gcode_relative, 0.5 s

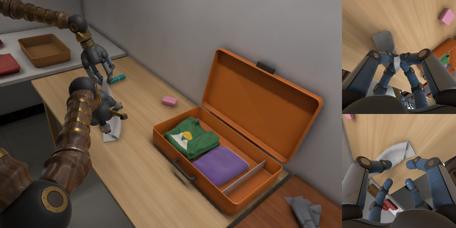R 585 -82 178, 38 44 -81, -92 28 -28, 55, tips 0 -37 179, 37 0 179, 0 37 179, -37 0 179. L 725 166 170, 26 -31 -92, 95 23 19, 6, tips 0 13 175, 12 -2 173, 2 -12 174, -10 4 173. Base. Camera 248 -861 850, 52 59 -61, 79 -61 8

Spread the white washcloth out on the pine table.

T1 G91 G1 X-9.0 Y4.9 Z11.7 A13.6 B2.7 C-12.9 S54.8
T2 G91 G1 X-8.6 Y3.1 Z57.8 A8.7 B1.1 C-0.2 S0.0
